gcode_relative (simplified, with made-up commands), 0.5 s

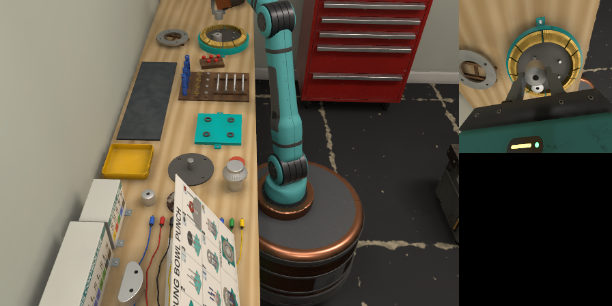R 549 -566 138, 0 0 -100, -92 -39 0, 41. Camera -95 1352 1061, 22 -71 -67, -95 -30 1

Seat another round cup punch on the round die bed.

G91 G1 X0.8 Y-1.6 Z-36.4 A0.0 B0.0 C0.0 S31.1
